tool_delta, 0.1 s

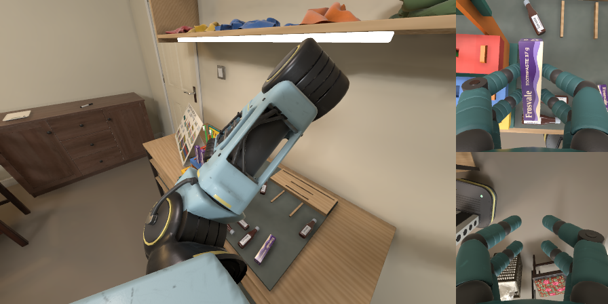R 472 332 -477, 2 100 -1, 58 -2 -81, 24, tips 19 -20 131, 19 20 131, -19 20 131, -19 -20 131. L 47 467 485, 38 86 35, 67 0 -74, 17, tips 19 16 130, 19 -17 131, -19 -17 131, -19 16 130. Base. Head 70 34. Camera 647, 0 56 83, 100 0 0

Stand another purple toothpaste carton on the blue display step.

R500499500500500500501i500500500m500500500r500499500 L490457479500524500485t500479490i500534480m500532482r500469483 B500500500
